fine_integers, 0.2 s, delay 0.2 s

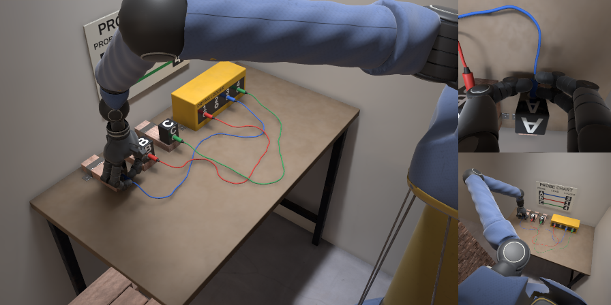R 448 -857 46, 1 0 -100, 99 12 1, 4, tips 0 -15 158, 15 11 160, -15 13 160. Base. Camera 962 -31 979, -57 -49 -66, -66 75 1
44815,-85747,4576,20849,23438,92,434,0,-1511,15780,1517,1065,16009,-1517,1280,16037,0,0,0

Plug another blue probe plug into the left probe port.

44857,-85636,4684,20874,23421,101,1563,0,-2224,15838,1517,2039,15955,-1517,2044,15995,-3,9,1
